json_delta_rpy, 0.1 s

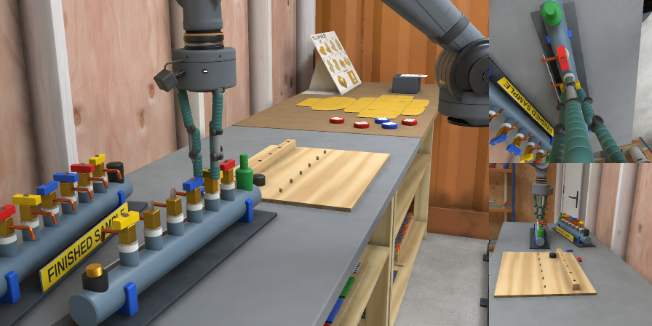R 604 216 136, 0 0 -100, -89 -46 0, 22. Base. Camera 176 1028 397, 39 -88 -27, -92 -40 -2

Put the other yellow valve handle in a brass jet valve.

{"arm": {"grip": 0.26}}
